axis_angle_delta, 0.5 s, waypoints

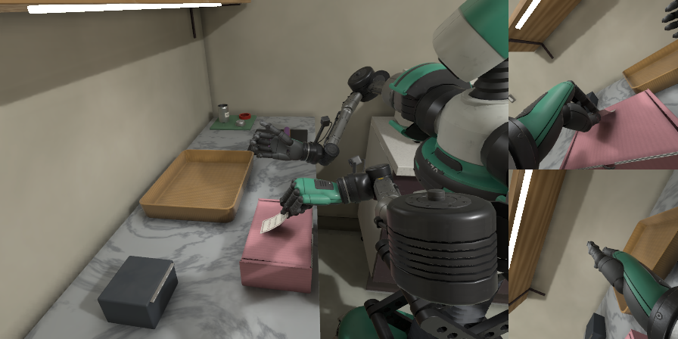R 482 -249 217, 73 61 30, 65 -76 -2, 0, tips 64 96 80, 23 80 105, 5 84 111, -13 78 105, -32 68 91. L 444 -32 132, 58 -13 -80, -80 5 -59, 0, tips 15 -37 124, 17 -48 125, 6 -44 67, -10 -42 59, -22 -41 54. Base. Camera 523 535 564, -2 -88 -48, -100 5 -5

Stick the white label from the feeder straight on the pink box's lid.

right position: 0.0 0.0 0.0; thumb: 0.0 0.0 0.1; index: 0.0 0.1 0.0; middle: 0.0 0.0 0.0; ring: 0.0 0.0 0.0; little: 0.0 0.0 0.0
left position: -0.5 0.1 -1.8; rotation: 0.21 0.98 -0.02 21.2; thumb: 0.2 -0.6 -0.2; index: 0.0 0.3 -0.1; middle: 0.0 0.0 0.0; ring: 0.0 0.0 0.0; little: 0.1 0.0 0.0
base: 0.0 0.0 0.0
